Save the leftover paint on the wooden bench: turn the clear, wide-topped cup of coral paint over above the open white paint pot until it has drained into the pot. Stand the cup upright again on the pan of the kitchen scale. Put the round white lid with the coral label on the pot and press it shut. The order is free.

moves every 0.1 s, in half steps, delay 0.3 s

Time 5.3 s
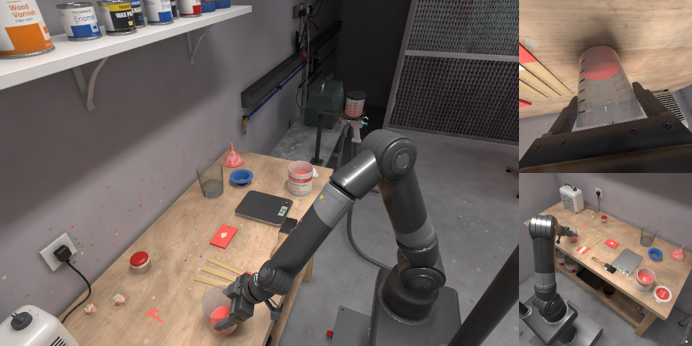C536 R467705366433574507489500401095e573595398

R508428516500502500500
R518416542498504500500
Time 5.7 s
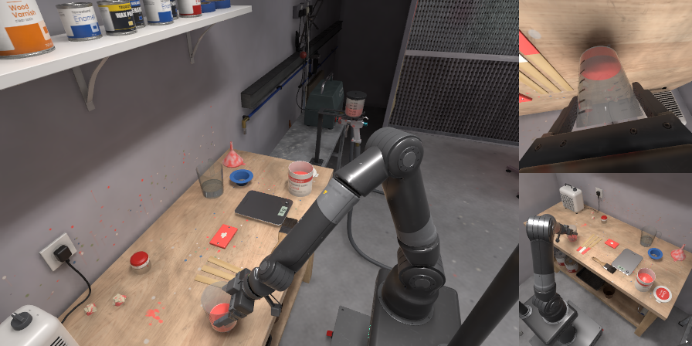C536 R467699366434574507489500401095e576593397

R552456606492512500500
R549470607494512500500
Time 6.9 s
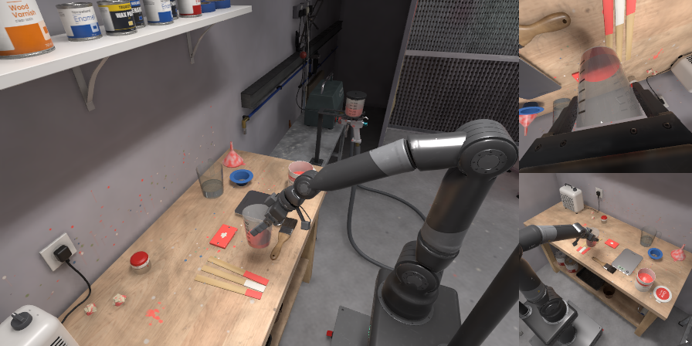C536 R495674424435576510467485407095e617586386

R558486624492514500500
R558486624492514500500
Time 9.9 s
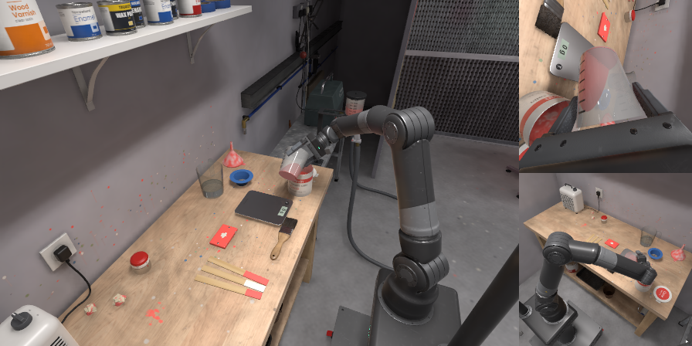C536 R530670506418554480450416480095e597594428

R503486519466512522500
R505486520466510522500
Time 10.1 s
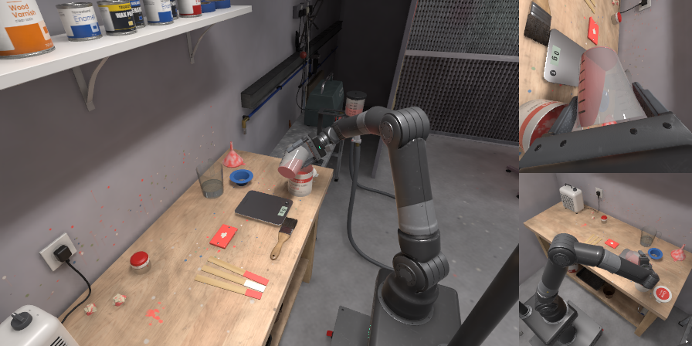C536 R530669508414545477456411492095e596596432

R507486520467510523500
R509484523467512525500
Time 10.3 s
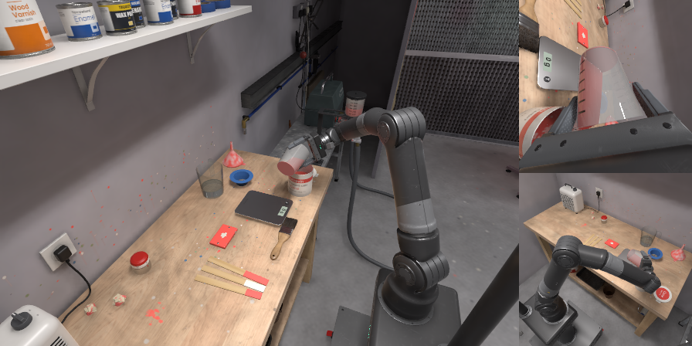C536 R530667511409533477464407508095e596598437

R511482523465512526500
R514480526461512532500
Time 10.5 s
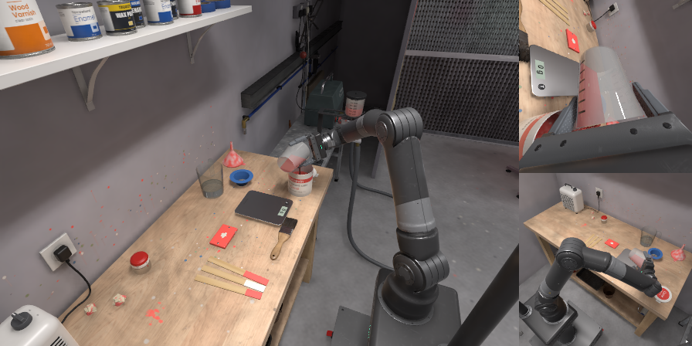C536 R531666512406525476470406517095e596599439

R517478529458514535500
R521478530458516537500
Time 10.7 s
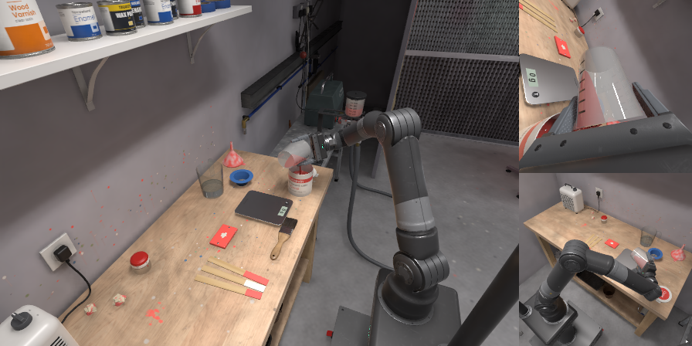C536 R532665515403514478480407529095e597601442

R522478528460514537500
R521482524467512533500
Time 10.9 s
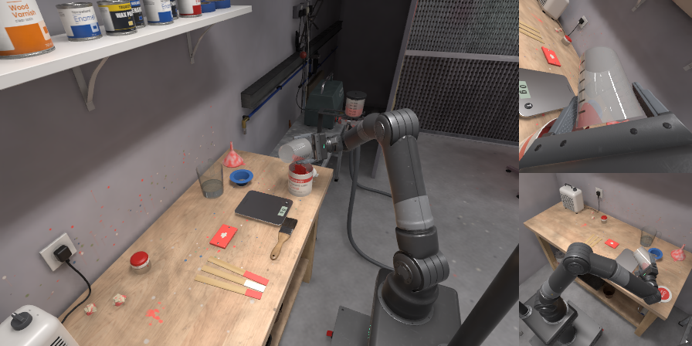C536 R533662517402500481492410543094e598603446

R514488518477510525500
R508492508488506514500
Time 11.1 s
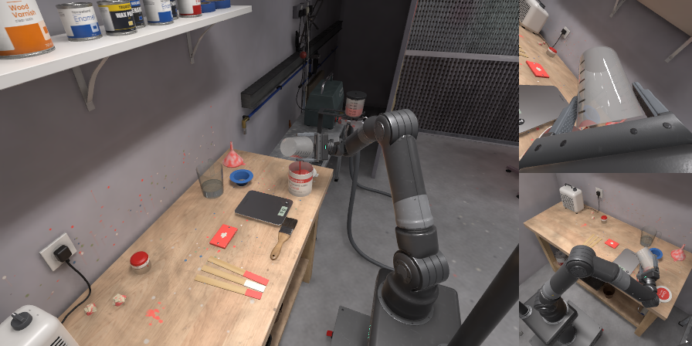C536 R535660520402485488506417556094e599604449

R503498505495502505500
hold
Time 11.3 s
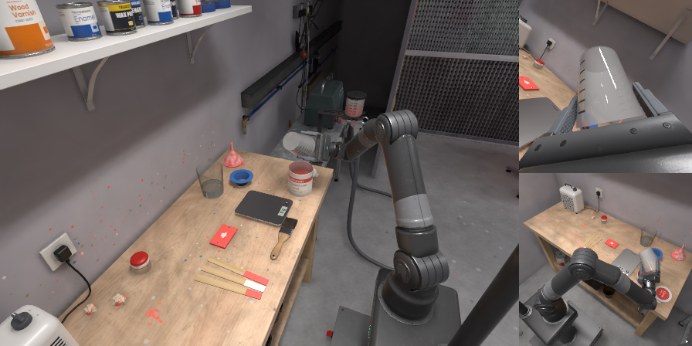C536 R537659523404474494517425564094e600606451

R500500500
hold
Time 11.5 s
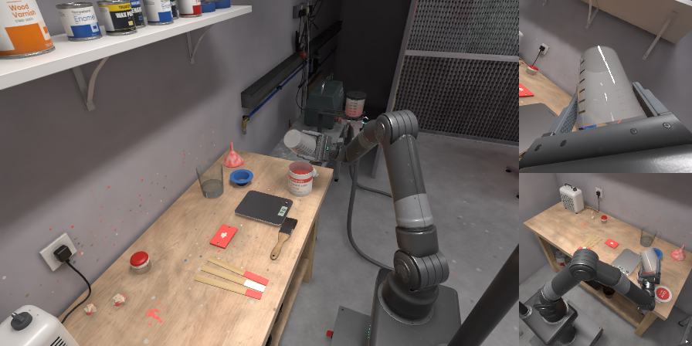C536 R538658523405470497521428566094e601606452

hold
hold
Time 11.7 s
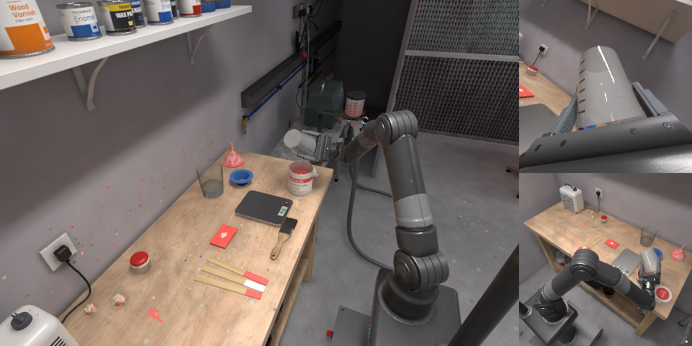C536 R538658524405470497521428567094e601607452

hold
R495504495508496492500
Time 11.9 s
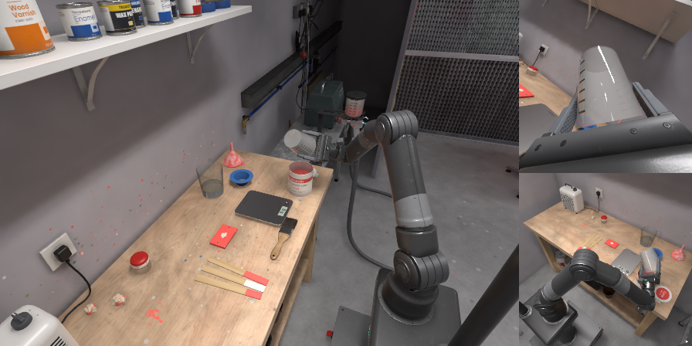C536 R538658523405470497521428566094e601607452

R489508487517494484500
R481514477530490472500
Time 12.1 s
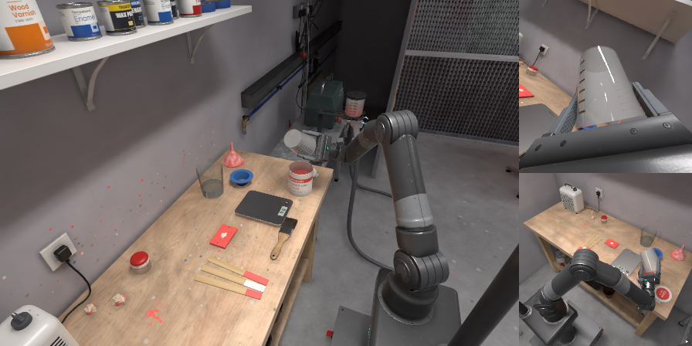C536 R538658523405470497521428566094e601607452

R477520469540486463500
R474524463549482454500
